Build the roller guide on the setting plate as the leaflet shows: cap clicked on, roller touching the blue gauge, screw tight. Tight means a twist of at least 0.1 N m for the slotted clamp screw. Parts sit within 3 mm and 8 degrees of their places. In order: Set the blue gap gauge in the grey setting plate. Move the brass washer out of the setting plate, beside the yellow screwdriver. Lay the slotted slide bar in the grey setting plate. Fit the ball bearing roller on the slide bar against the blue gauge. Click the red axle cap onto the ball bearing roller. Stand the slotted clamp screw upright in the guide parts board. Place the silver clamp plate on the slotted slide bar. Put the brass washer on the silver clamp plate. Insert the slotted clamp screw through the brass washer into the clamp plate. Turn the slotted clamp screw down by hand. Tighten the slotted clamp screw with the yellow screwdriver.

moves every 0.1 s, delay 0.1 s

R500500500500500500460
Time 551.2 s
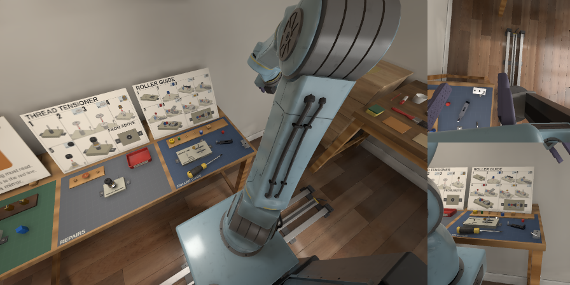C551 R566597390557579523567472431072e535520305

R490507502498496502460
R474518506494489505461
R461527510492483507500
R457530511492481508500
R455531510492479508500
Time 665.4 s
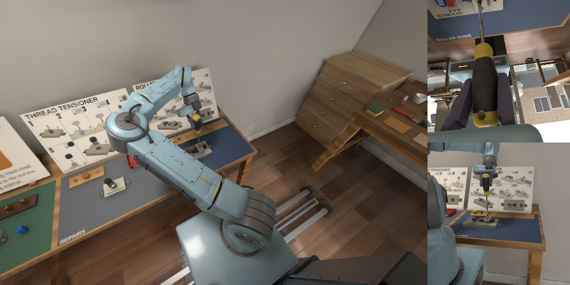C551 R484628376532584456582499557033e441581322

R501503498500519500500
R501503498500519500500
R500503497501519500500
R500503497501518499500
R499503497501518499500
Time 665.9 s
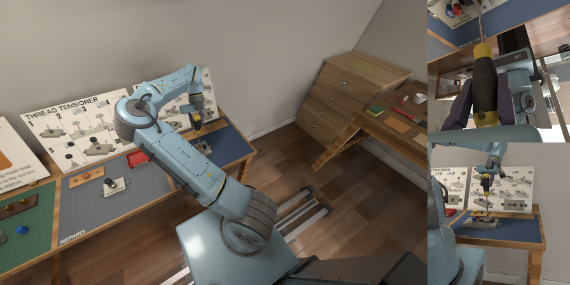C551 R484628375515584448597499526033e447574327

R499503498500519499500e508493505
R499503498500519499500
R499503497501519499500
R500503497501519499500
R499503498500519499500
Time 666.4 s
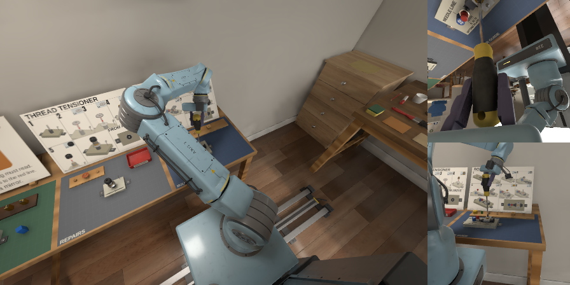C551 R483628374497584446600499492033e452568329

R499503498500519499500
R499503497501519499500e503495500
R498503497500519499500
R498503498500518499500
R498503498500519499500
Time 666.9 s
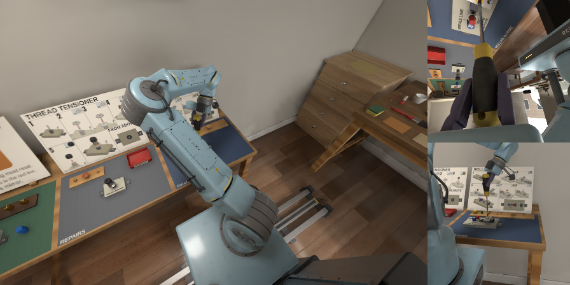C551 R483628372478584450591499459033e456563330

R498503498500519499500
R498503499500519499500
R498503499500519499500e500496495
R497503499500519498500
R497503499500518498500
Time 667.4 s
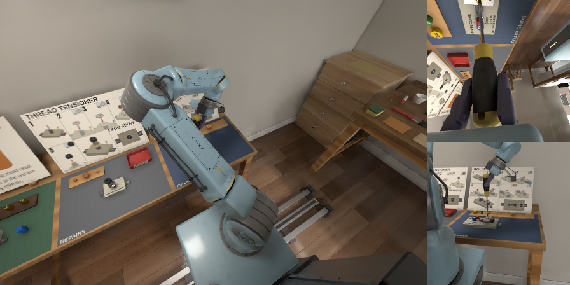C551 R482628371463583459573499431033e459558328

R498503499500512499500
hold
hold
R500503500499502499500
R500502500499499499500
R501501501500494499500
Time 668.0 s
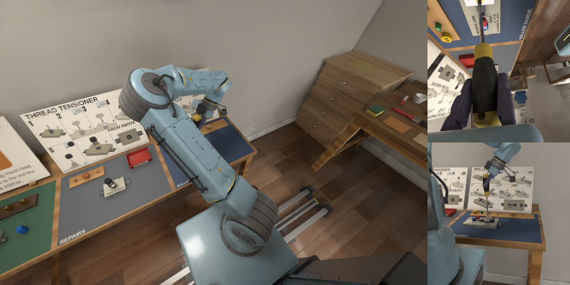C551 R481628371458584465563499422033e460556327

R501499500500492499500
R501497500500495499500
R500494497504499496500
R500493491510500490500e475507472
R499499483515501483500e458520457
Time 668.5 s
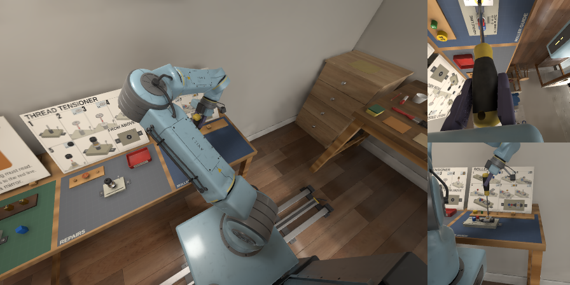C551 R482627371464586463569498428033e458556325

R498509479520501478500e446537445
R499517476523501475500e446548435
R499523475524501473500e454549426
R500529474524502472500e464550420
R500535474524502472500e474555417
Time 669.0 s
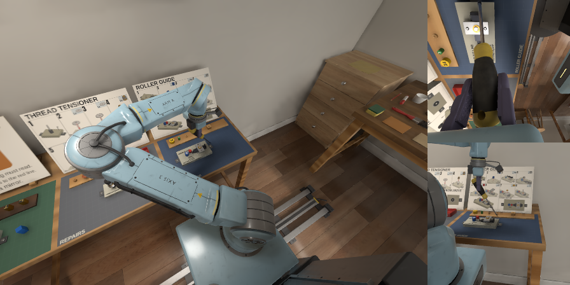C551 R481632360501600499567498425033e434575294

R500540474524501471500e483563413
R500542474524501472500e495567416
R500543475523502473500e505570421
R500544476521502475500e513568432
R500545481516501480500e517563450
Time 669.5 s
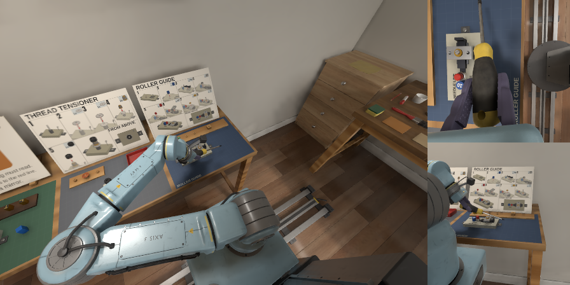C551 R481653346549578539563499422033e427608251

R500543489510500488500e514551472
R500536496e508534490
R500528499501500499500e503520496
R500517500
R500508500
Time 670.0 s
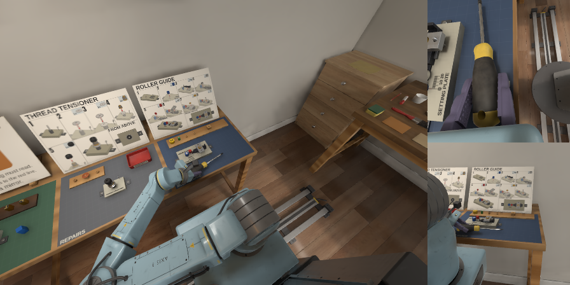C551 R482674341563559550562500422033e433632236

hold
hold
R500500500500500500513
hold
hold
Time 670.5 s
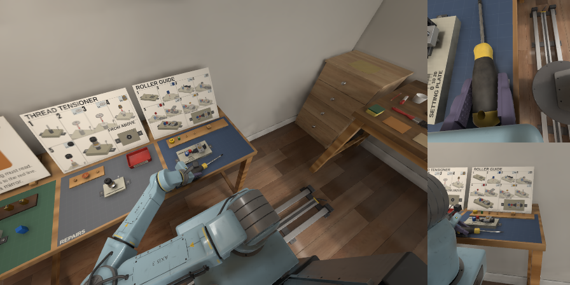C551 R482676341563559550562499422036e433633236

hold
R500499500
R500493499
R501485497
R501473497497500503500
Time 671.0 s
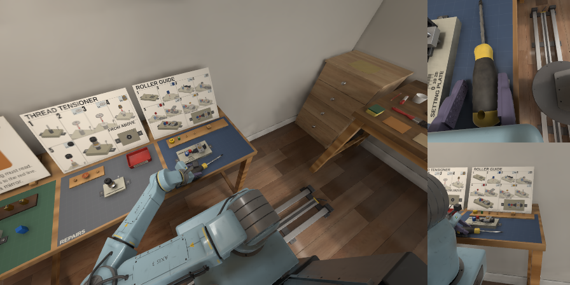C551 R482675340563559550562500422046e433632236

R500464498494500507500
R500463499492500511500e493441513
R499466499490500513500e496438518
R498469499490500513500
R499473499491500511500
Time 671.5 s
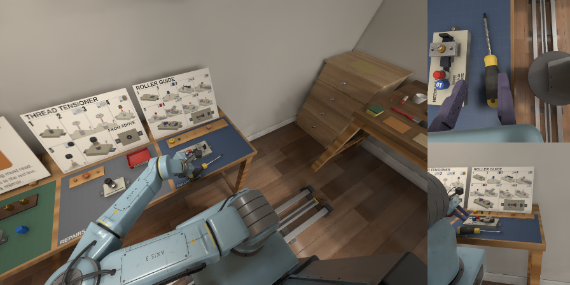C551 R481657339553573543563500422046e430607241

R500484499494500507500
hold
hold
hold
hold
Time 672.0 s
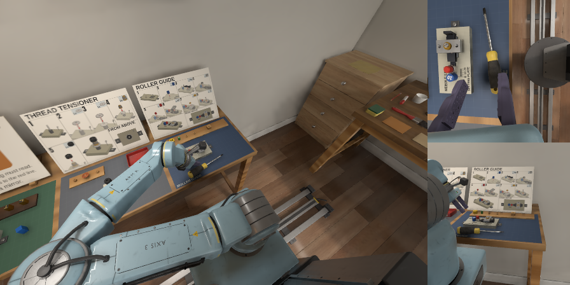C551 R481650339544582535563500422046e432591246

hold
hold
hold
hold
hold
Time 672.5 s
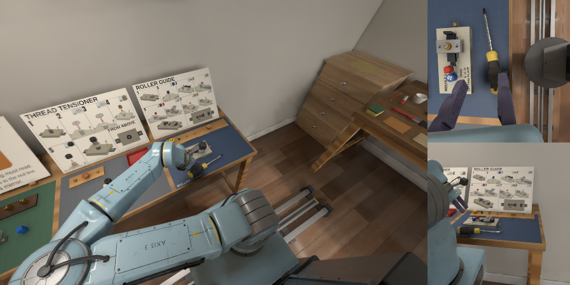C551 R481650339545582535563499422046e432591246

hold
hold
hold
hold
hold
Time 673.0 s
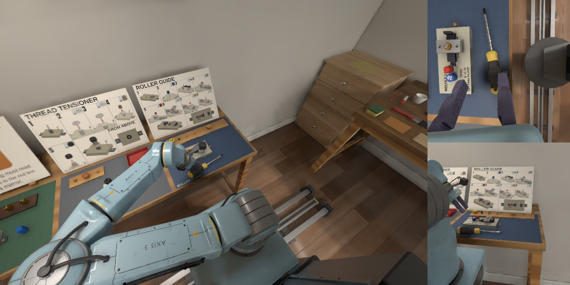C551 R481650339545582535563500422046e432591246

done
